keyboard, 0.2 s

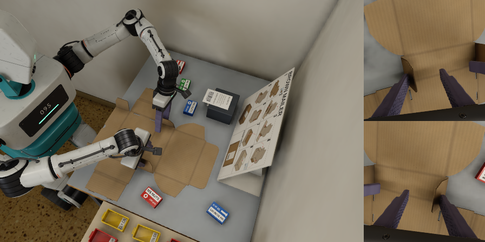R -114 947 428, 11 96 27, -36 29 -88, 66. L -57 947 571, -11 96 -27, -37 -29 -88, 66. Base. Camera 1010, 2 85 52, 100 -3 0

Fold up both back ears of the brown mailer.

R> d5 f7 w12 i4 l2 x1 L> a5 f7 s13 k4 j2 x1
